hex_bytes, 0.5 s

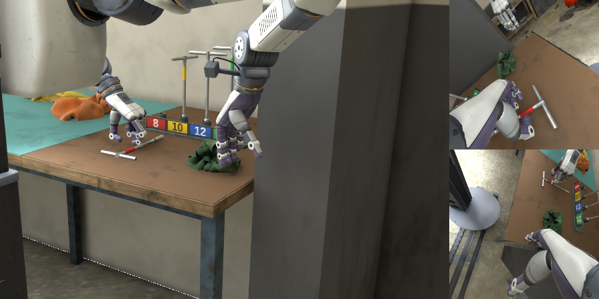R 43 337 1055, 25 92 -29, -56 39 73, 96, tips 15 -12 123, 21 106 124, 4 106 125, -13 107 122, -28 104 102. L -244 415 1372, 0 100 0, -88 0 47, 20, tips 17 -22 107, 17 -71 108, 6 -43 75, -10 -40 66, -21 -39 59. Camera 439, 1 29 96, 100 -3 0

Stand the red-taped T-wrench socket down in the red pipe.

8008008008008008000008008008008008008008008008008008008008008008007FF8048D27E9812800E2080E7BF800810871804800800800800800800800800800
